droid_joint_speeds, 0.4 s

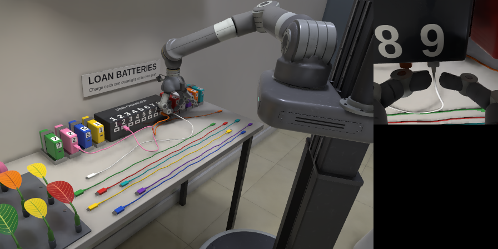R joints 80 84 65 98 117 -81 -19, 500 -318 57, -6 -1 -100, -53 -85 4, 9, tips 0 -18 158, 30 120 161, 0 15 159, -30 120 161. Torso joints 868. Base. Camera 223 848 608, 16 -88 -46, -97 -22 8

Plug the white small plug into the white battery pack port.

[-0.02, -0.13, 0.13, 0.31, 0.06, -0.11, 0.01, 0.90, 0.000, -0.001, -0.001, 0.000, 0.003, -0.001, 0.000, -0.006, 0.002, 0.000, 0.000, 0.000, 0.005, 0.000, 0.000, 0.000]
